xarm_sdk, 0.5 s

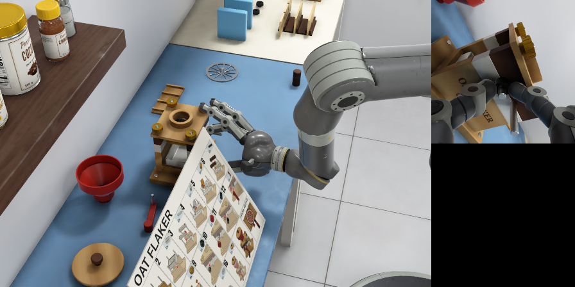R 668 89 111, 100 -3 -8, 6 -42 90, 14, tips 0 -20 176, 30 94 176, 0 17 178, -30 94 176. Base. Camera 236 1090 1098, 28 -68 -67, -93 -38 -1
arm.set_servo_cartesian([667.5, 88.9, 110.6, 95.1, -24.8, 85.9])
arm.set_gripper_position(77)
arm.move_thumb(0.0, -20.3, 175.6)
arm.move_index(30.3, 94.4, 176.0)
arm.move_middle(0.0, 16.9, 178.1)
arm.move_ring(-30.3, 94.4, 175.9)
base.move(0.0, 0.0, 0.0)

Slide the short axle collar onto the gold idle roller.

arm.set_servo_cartesian([667.5, 89.1, 110.8, 95.1, -24.8, 85.9])
arm.move_thumb(0.0, -21.3, 175.6)
arm.move_index(30.3, 94.9, 175.9)
arm.move_middle(0.0, 18.0, 178.2)
arm.move_ring(-30.3, 94.9, 175.9)
base.move(-0.2, 0.0, 0.0)
